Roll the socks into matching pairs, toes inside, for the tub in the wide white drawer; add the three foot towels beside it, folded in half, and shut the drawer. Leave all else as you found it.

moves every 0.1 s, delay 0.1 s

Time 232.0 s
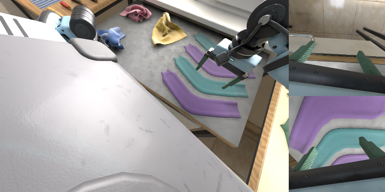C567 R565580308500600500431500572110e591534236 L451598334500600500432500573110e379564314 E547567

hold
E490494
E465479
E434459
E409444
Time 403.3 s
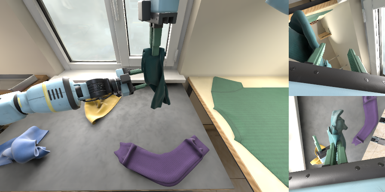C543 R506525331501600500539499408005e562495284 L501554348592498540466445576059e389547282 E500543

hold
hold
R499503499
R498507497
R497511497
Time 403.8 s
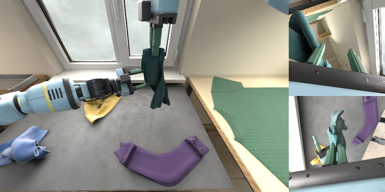C543 R506526330501600500539499408005e562496284 L501554348592498540466445576059e389547282 E500543

R495513498
R494511500
R493508503
R493505509
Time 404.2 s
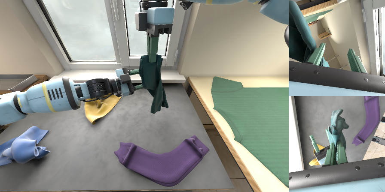C543 R504531330501600500539499408005e563497285 L501554348592498540466445576059e389547282 E500543

R493502515
R493501518 L500500500
R494502518
R495504514
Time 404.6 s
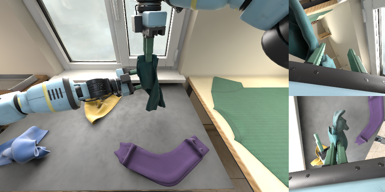C543 R501532336501600499539499408005e553500286 L501554348592498540466445576059e390547282 E500543

R497507510
R498511506
R499514504
R499513502
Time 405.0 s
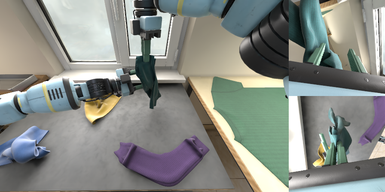C543 R499536340501600499539499408005e550503287 L502554348592498540466445576059e390547282 E500543

R499509501
R500505500
hold
R500500500
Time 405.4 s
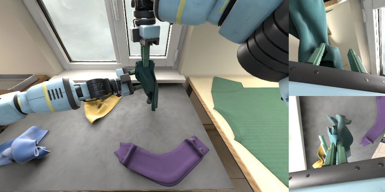C543 R499539341501600500539499408005e551504288 L501554348592498540466445576059e390547282 E500543

hold
hold
hold
hold
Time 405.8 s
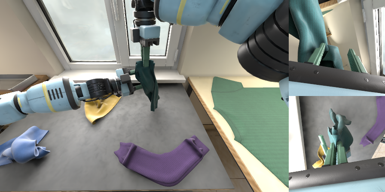C543 R499539341501600500539499408005e551504288 L501554348592498540466445576059e390547282 E500543

hold
hold
hold
hold
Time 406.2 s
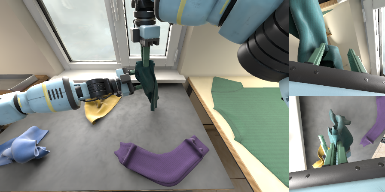C543 R499539341501600500539499408005e551504288 L501554348592498540466445576059e390547282 E500543

hold
hold
hold
hold
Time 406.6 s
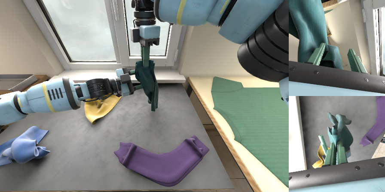C543 R499539341501600500539499408005e551504288 L501554348592498540466445576059e390547282 E500543

hold
hold
hold
hold
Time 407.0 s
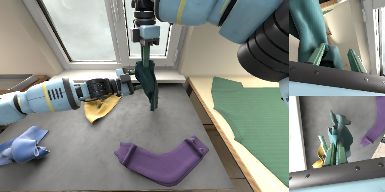C543 R499539341501600500539499408005e551504288 L501554348592498540466445576059e390547282 E500543

R499500501 L500500500500500500507
L500500500500500500515
R499500501
R499500502 L500500500500500500506
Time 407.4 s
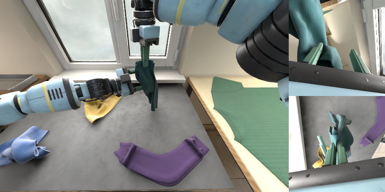C543 R499539341501600499539499408005e551504288 L501554348592498540466445576074e390547282 E500543

R498500502
L500500500500500500507
R498500501
hold
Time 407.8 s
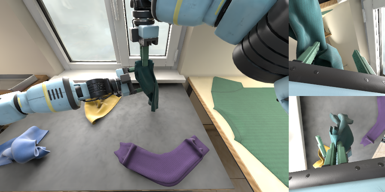C543 R498539341501600499539499408005e549504288 L501554348592498540466445576087e390547282 E500543

R499500501
hold
hold
hold
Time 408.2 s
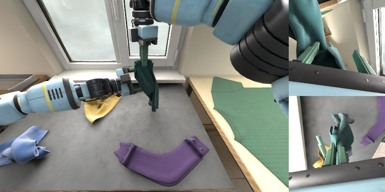C543 R498539342501600499539499408005e548504288 L502554348592498540466445576087e390547282 E500543

hold
hold
hold
hold
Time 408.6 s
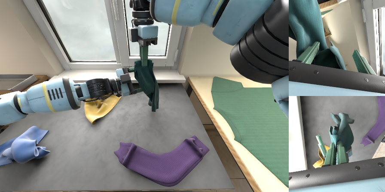C543 R498539342501600500539499408005e548504288 L502554348592498540466445576087e390547282 E500543

hold
hold
hold
hold
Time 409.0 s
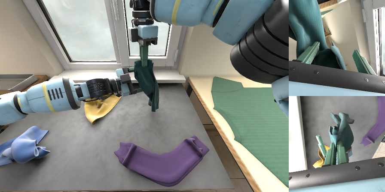C543 R498539342501600500539499408005e548504288 L502554348592498540466445576087e390547282 E500543

hold
hold
hold
hold
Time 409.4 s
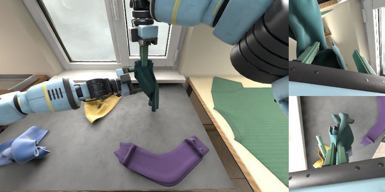C543 R498539342501600500539499408005e548504288 L502554348592498540466445576087e390547282 E500543

hold
hold
R499498500
R499495501
R499494501
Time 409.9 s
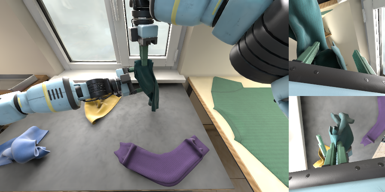C543 R497539342501600499539499408005e548504287 L502554348592498540466445576087e389547282 E500543

R499495501
R498495501
R498495501
R499496500
